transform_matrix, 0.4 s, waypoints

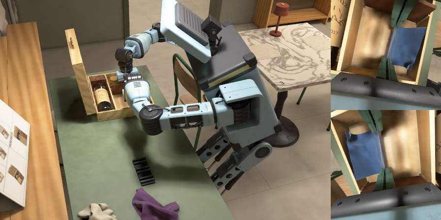R 447 -288 51, -11 13 -98, 99 15 -9, 3. L 435 -177 51, -2 -38 -92, -99 -14 8, 3. Base. Camera 546 1307 1192, -14 -77 -62, -99 16 3
right matrix: -0.130 0.985 -0.113 0.447 0.980 0.145 0.133 -0.288 0.147 -0.093 -0.985 0.051; gripper: 0.003
left matrix: 0.161 -0.987 -0.017 0.435 -0.913 -0.143 -0.383 -0.177 0.375 0.077 -0.924 0.051; gripper: 0.003
base: 0.000 0.000 0.000

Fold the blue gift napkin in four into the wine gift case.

right matrix: -0.130 0.985 -0.117 0.485 0.982 0.144 0.124 -0.283 0.139 -0.099 -0.985 0.033
left matrix: 0.169 -0.985 -0.022 0.474 -0.911 -0.148 -0.384 -0.171 0.376 0.085 -0.923 0.034; gripper: 0.002
